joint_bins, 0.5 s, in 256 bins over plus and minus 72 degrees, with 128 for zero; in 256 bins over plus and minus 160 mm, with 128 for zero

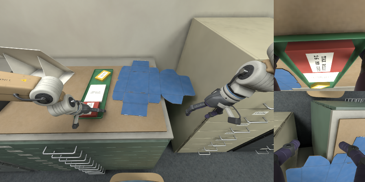R joints 117 53 -112 127 -66 9 75, 345 -262 147, 12 21 -97, 0 98 21, 76, tips 0 -47 146, 0 46 146. L joints 98 37 -125 114 -51 -34 71, 442 268 27, 47 1 -88, -1 100 0, 126, tips 0 83 141, 0 -84 140. Torso joints 599. Base. Head 0 46. Camera 97 0 550, 69 0 -72, 0 -100 0

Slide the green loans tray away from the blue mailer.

128 128 128 128 128 128 128 128 128 133 128 128 119 127 127 132 130 117 134 136 113 255 128 128 128 128 128 128 128 128 128 128 128 128
